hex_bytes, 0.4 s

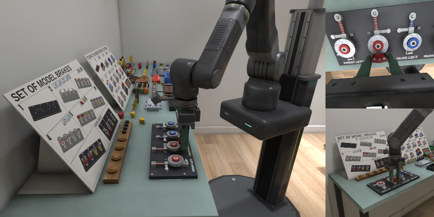R 67 360 592, 1 100 0, -1 0 100, 39. Base. Camera 405, 0 38 92, 100 0 0

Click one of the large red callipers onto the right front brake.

7DA7FB896800800800FF0800800800
